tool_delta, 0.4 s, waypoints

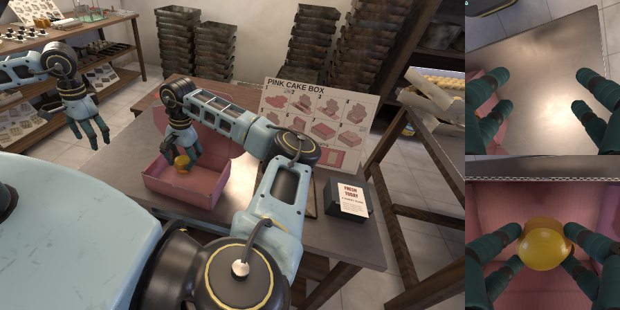R -115 474 503, -2 100 0, -95 -2 32, 38, tips 19 -27 131, 19 27 131, -19 27 131, -19 -27 131. L -381 427 531, 0 100 0, -83 0 56, 62, tips 18 39 131, 19 -39 131, -19 -39 131, -19 39 131. Base. Camera 1447, 5 66 75, 100 -8 0

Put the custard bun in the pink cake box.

R511539565499500501499t500501500i500500500m500500500r500501500 L500500500500500500501t500500499i500499499m500500500r500500500 B500500500
